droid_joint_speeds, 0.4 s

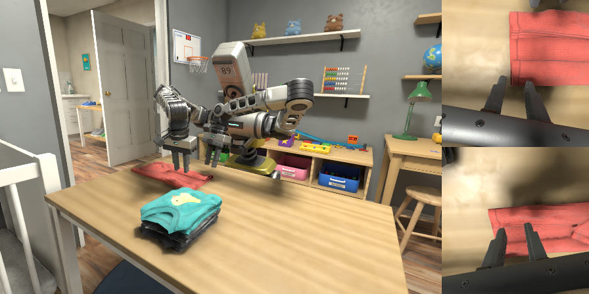R joints 117 2 -115 67 -51 89 46, 463 -1 860, -15 -7 -99, 18 -98 5, 29. L joints 124 26 -104 127 -81 71 88, 339 39 851, 27 -7 -96, -20 -98 2, 29. Torso joints 220. Base. Camera 1020 515 1143, -82 -52 -26, -54 84 2

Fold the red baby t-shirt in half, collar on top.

[-0.07, -0.28, -0.04, -0.26, 0.07, 0.00, 0.44, 0.74, -0.04, 0.00, -0.03, -0.05, 0.00, -0.04, 0.35, 0.74, 0.000, 0.000, 0.000, 0.000]
